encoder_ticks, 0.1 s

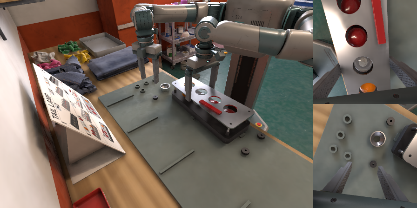R joints 98 37 -87 86 96 -97 -134, 675 -240 112, 0 1 -100, -5 100 1, 68. L joints 94 14 -83 88 -87 98 -34, 621 0 95, 0 0 -100, 95 -31 0, 122. Torso joints 580. Base. Camera 1211 284 546, -58 -53 -62, -64 77 -7
3161,2470,1053,3026,3138,940,527,68,3119,2208,1099,3046,1062,3158,1660,122,580,0,0,2048

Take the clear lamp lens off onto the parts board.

3162,2461,1051,3028,3137,938,568,68,3128,2247,1104,3050,1068,3172,1628,112,580,0,0,2048
